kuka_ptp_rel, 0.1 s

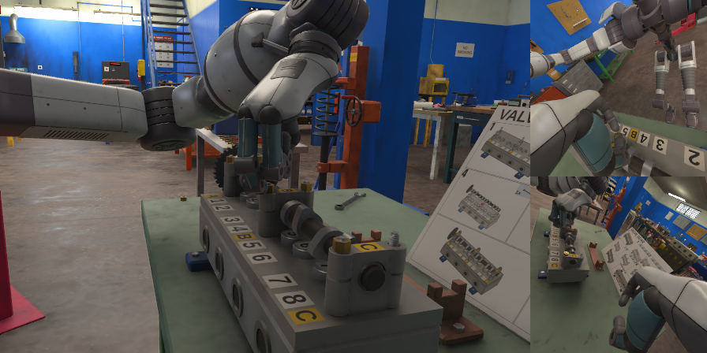R joints 143 80 -88 106 110 -72 -18, 666 -415 221, -1 0 -100, 70 72 0, 10, tips 24 37 133, 26 80 135, 9 54 92. L joints 114 32 -61 106 119 -95 -54, 589 5 162, -1 0 -100, 68 73 -1, 5, tips 29 -39 134, 26 -76 136, 9 -55 82. Torso joints 284. Base. Camera 417 -470 297, 32 92 -23, 95 -32 4

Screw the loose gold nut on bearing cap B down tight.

L: PTP_REL {A1 0.01, A2 -0.12, A3 -0.02, A4 -0.14, A5 -0.06, A6 -0.02, A7 -0.03}
L: GRIP(4.0)
L: SET_thumb({thumb_x -1.0, thumb_y -0.2, thumb_z 0.0})
L: SET_middle({middle_x 0.0, middle_y 0.0, middle_z 4.1})
